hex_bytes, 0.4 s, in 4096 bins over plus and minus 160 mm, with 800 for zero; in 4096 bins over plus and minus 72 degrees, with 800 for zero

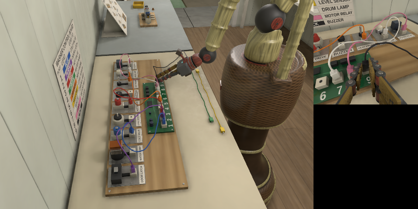R 9 738 1159, -81 57 16, 19 0 98, 16. Base. Camera 807, -1 62 79, 100 1 0

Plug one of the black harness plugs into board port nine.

7F680580B800800800FFB800800800
